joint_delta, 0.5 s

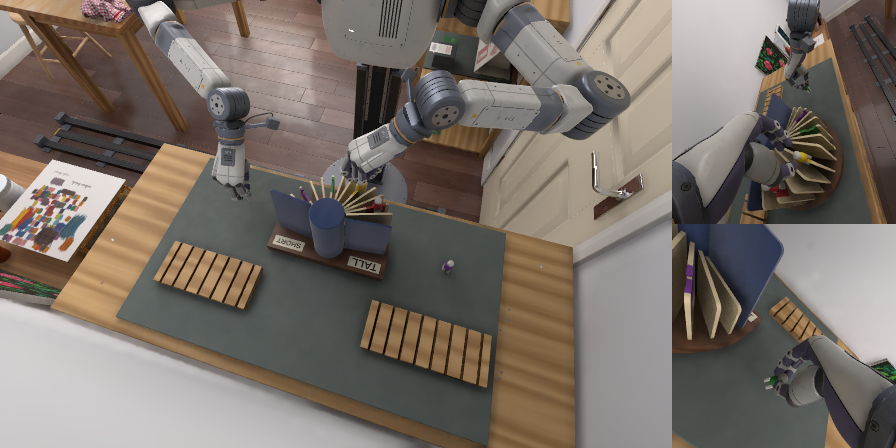R joints 89 61 -110 118 44 -53 68, 528 -235 949, 0 0 -100, 99 13 0, 6, tips 15 35 124, 23 55 125, 6 57 125, -10 40 60, -21 39 54. L joints 81 45 -72 114 86 -64 1, 496 68 1095, 4 -2 -100, -41 91 -3, 23, tips 15 -28 124, 24 -66 125, 6 -66 125, -10 -40 65, -21 -40 59. Torso joints 753. Base. Camera 910 128 1678, -43 -13 -89, -27 96 -1

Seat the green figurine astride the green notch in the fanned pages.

R581459527546643502348494t500504499i500498499m500498499r500501499l500501499 L467653517507557517411503t500502500i500498500m500498500r500500500l500500500 T503 B500500500
